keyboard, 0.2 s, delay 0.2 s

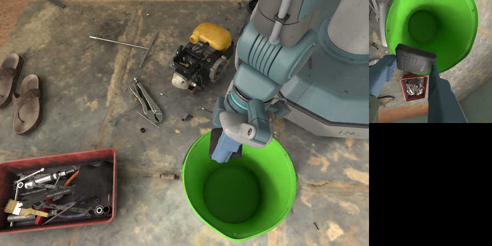R 18 492 151, -29 91 -29, -7 -32 -94, 71. Camera 819, -10 91 41, 99 11 0

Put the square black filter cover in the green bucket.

> d4 s16 k1 l1 x10
